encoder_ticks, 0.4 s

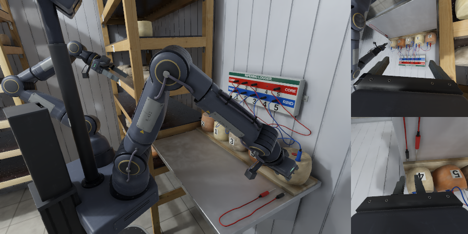R joints 49 12 -9 102 41 24 -75, 390 -595 986, 59 -20 -78, 33 94 1, 26. L joints -31 -39 8 113 4 64 -17, 229 103 1292, 52 -63 -58, 77 64 0, 110. Torso joints 519. Base. Camera -213 -681 1404, 67 65 -36, 68 -73 -5
2601,2184,1947,3209,2511,2326,1196,26,1695,1607,2144,3338,2094,2778,1853,110,519,0,0,2048

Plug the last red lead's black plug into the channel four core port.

2610,2256,1958,3204,2518,2275,1183,26,1695,1607,2144,3338,2094,2778,1853,110,519,0,0,2048
